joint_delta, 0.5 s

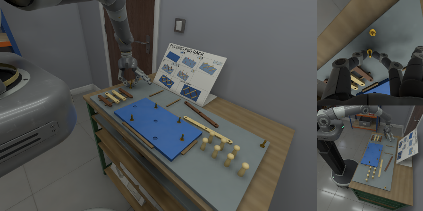R joints -23 78 17 52 -43 61 75, 694 346 51, 6 -6 -100, 66 -75 8, 12, tips 0 -20 176, 30 122 160, 0 16 178, -30 125 157. Torso joints 925. Base. Camera 67 -306 493, 69 46 -56, 59 -80 6

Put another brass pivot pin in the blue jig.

R500499500501500499501488t500508499i500500499m500488497r500495504 B500500500
